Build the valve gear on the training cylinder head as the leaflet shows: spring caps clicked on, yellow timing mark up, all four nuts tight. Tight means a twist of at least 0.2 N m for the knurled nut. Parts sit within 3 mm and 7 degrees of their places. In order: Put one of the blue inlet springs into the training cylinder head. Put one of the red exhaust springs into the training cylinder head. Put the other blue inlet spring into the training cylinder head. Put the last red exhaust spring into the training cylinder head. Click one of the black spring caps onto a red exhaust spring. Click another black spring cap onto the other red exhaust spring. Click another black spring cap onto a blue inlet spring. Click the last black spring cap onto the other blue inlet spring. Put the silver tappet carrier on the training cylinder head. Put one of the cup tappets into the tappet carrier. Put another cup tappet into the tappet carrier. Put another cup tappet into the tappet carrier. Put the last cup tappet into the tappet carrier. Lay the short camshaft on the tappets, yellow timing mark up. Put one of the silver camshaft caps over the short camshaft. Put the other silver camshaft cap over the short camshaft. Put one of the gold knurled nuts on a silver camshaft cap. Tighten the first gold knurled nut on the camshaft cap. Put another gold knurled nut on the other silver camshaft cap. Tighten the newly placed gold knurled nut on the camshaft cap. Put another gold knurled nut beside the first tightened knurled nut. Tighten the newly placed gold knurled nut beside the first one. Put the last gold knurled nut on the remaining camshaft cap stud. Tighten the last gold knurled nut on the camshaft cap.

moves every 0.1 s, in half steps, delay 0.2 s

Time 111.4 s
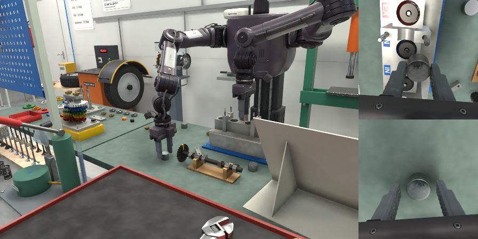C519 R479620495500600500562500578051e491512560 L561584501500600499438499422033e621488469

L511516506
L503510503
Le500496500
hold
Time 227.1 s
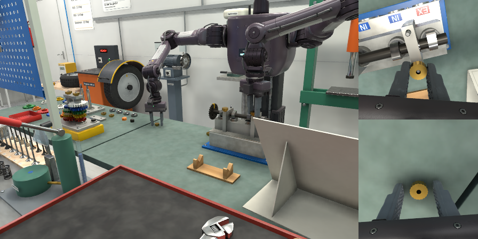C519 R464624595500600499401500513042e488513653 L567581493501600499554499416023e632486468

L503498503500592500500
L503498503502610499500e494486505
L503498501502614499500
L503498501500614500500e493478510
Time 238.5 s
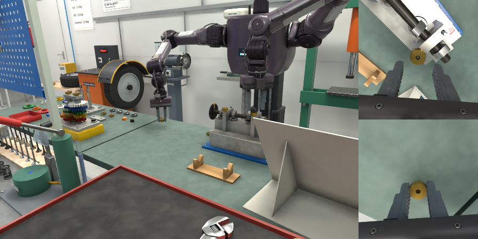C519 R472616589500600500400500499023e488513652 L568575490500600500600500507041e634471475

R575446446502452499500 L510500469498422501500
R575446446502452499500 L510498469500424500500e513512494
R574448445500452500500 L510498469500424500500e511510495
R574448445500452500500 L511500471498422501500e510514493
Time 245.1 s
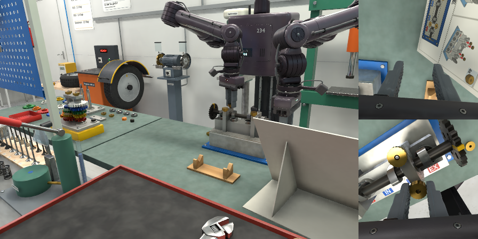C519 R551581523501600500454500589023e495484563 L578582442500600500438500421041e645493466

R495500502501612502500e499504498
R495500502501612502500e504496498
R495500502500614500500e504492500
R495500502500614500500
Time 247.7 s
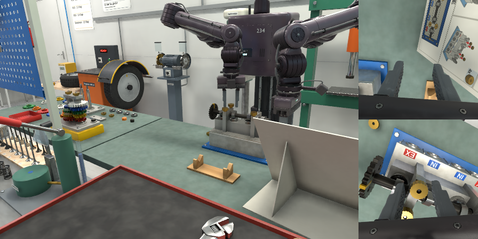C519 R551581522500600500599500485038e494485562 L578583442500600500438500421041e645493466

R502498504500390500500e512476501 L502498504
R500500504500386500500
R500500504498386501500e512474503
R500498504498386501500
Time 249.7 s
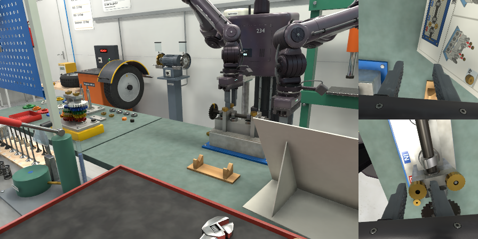C519 R551581523500600500427500432033e513460565 L578583442500600500438500421041e645493466

R499498503500386500500e534480502
R500498504498386501500
R500500504498386501500
R500500504500394500500e535486500
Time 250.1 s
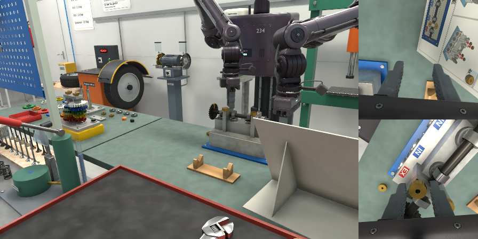C519 R551581522500600500516500401033e520455566 L578583442500600500438500421041e645493466

R499498503502436499500
R499498503500478500500
R499500503
hold
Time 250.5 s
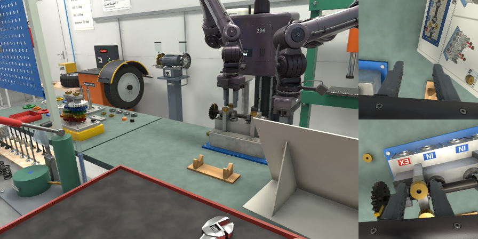C519 R551581522500600500570500428033e527452567 L578583442500600500438500421041e645493466

R501498502500502500467
hold
hold
R500500504
hold
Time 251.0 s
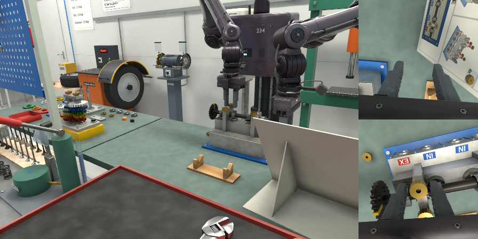C519 R551581522500600500570500429033e527452567 L578583442500600500438500421041e645493466

hold
R498500505499508498500
R498500505500548500500
R498500505500590500500
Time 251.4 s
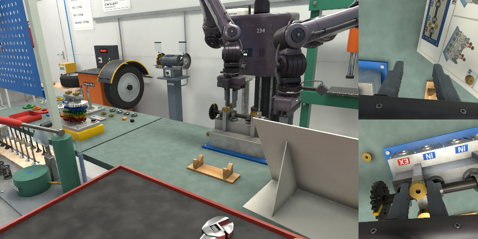C519 R551581522500600500570500428023e527452567 L578583442500600500438500421041e645493466

R500500504500610500500e466520493
R499500503500614500500
R499500503500614500500
R499500503500614500500e468522493
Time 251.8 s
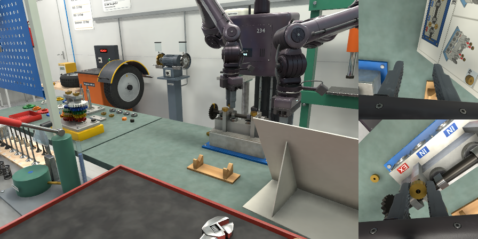C519 R551581522500600500531500405023e522454566 L578583442500600500438500421041e645493466

R499500503500614500500
R499500503500614500500
R498500501499614498500e472524495
R498500501500614500500
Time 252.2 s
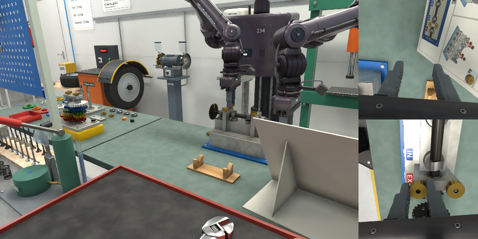C519 R551581523500600500438500422023e514459565 L578583442500600500438500421041e645493466

R498498501500614500500
R498498501500614500500
R496498500500614500500e478524495
R496498500500614500500
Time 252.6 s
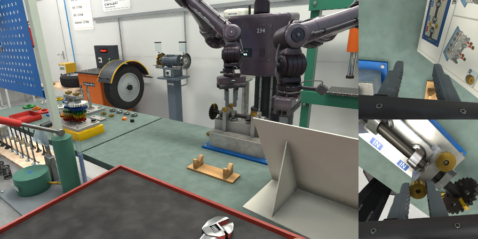C519 R551581523500600500401500486023e508465565 L578583442500600500438500421041e645493466

R496498500498614501500
R496498500498614501500e483524497
R494498501500614500500
R494498501500614500500
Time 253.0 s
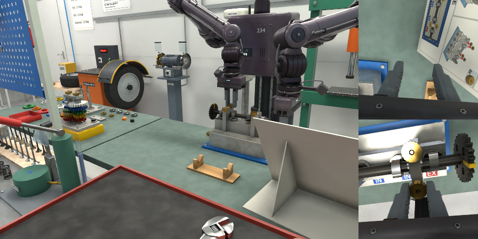C519 R551581523500600500433500574023e502471564 L578583442500600500438500421041e645493466

R495498502500614500500e488522497
R495498502501614502500
R495498502501614502500
R495498502500614500500e488526497
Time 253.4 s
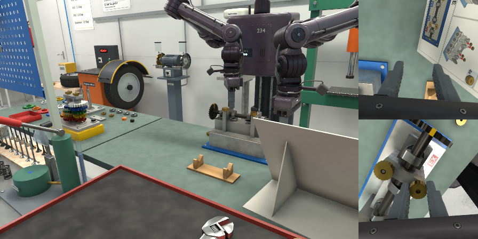C519 R552581523501600500513500599023e499476564 L578583442500600500438500421041e645493466

R495498502500614500500
R495498504500616500500e490520498
R495498504500614500500
R495498504502606499500
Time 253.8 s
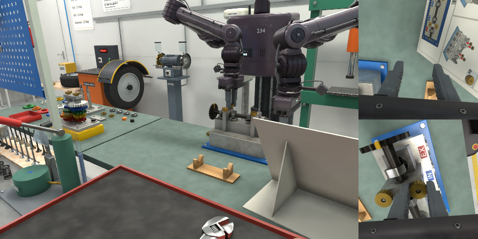C519 R551581522500600500578500563023e496482563 L578583442500600500438500421041e645493466

R495498504502566499500
R495498504500522500500
hold
hold
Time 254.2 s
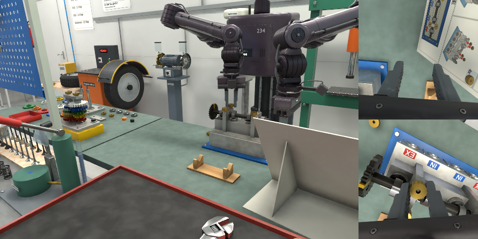C519 R551581522500600500599500485023e494486562 L578583442500600500438500421041e645493466

R499500503500500500500
hold
hold
hold
R499500503500500500500
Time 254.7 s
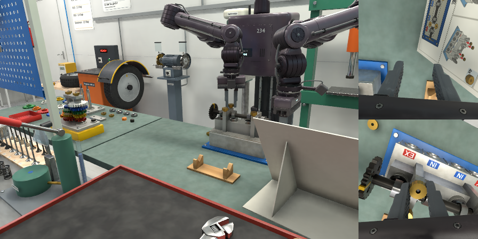C519 R551581522500600500599500483023e494486562 L578583442500600500438500421041e645493466

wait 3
R499498503500498500515
R497498503500498500510
R497498503500496500500
hold
R500498504500492500500
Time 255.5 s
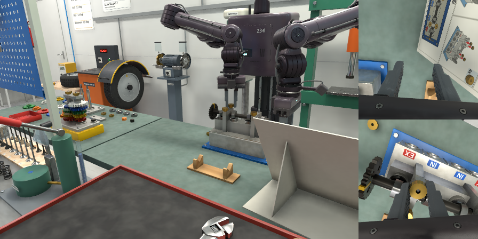C519 R551581522500600500598500483023e494486562 L578583442500600500438500421041e645493466

R500498504500452500500
R502498504500408500500
R502498504498390501500e512476501
R502500504498388501500
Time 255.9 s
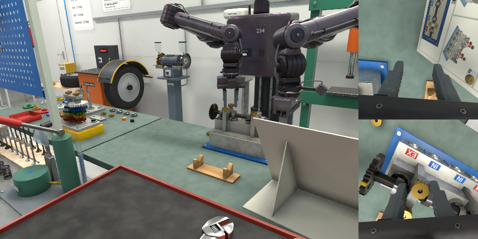C519 R551581522500600500600500499033e494485562 L578583442500600500438500421041e645493466

R499500503500386500500
R499498503500386500500e512476503
R499498503500386500500
R500498504500386500500e514474502
